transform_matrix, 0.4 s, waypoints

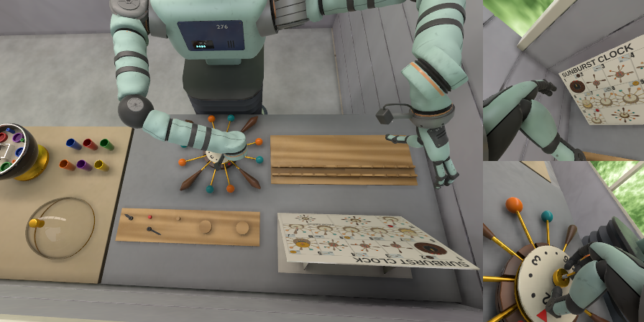R 364 0 777, -1 1 -100, -74 -67 0, 20, tips 13 17 90, 14 62 91, 5 37 61. L 530 479 1101, 0 0 -100, -80 -61 0, 81, tips 13 28 92, 18 -107 92, 4 -108 93. Base. Camera 731 146 1619, -35 -7 -93, -4 100 -6
right matrix: 0.668 -0.744 -0.010 0.364 -0.744 -0.668 0.010 0.000 -0.014 0.001 -1.000 0.777; gripper: 0.020; thumb: 0.013 0.017 0.090; index: 0.014 0.062 0.091; middle: 0.005 0.037 0.061
left matrix: 0.606 -0.795 0.000 0.530 -0.795 -0.606 -0.003 0.479 0.002 0.002 -1.000 1.101; gripper: 0.081; thumb: 0.013 0.028 0.092; index: 0.018 -0.107 0.092; middle: 0.004 -0.108 0.093
base: 0.000 0.000 0.000

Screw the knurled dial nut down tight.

right matrix: 0.995 0.100 -0.002 0.365 0.100 -0.995 -0.002 -0.002 -0.002 0.002 -1.000 0.776; index: 0.013 0.062 0.092; middle: 0.005 0.037 0.062
left matrix: 0.606 -0.795 0.000 0.530 -0.795 -0.606 -0.003 0.478 0.002 0.002 -1.000 1.101; thumb: 0.013 0.029 0.092
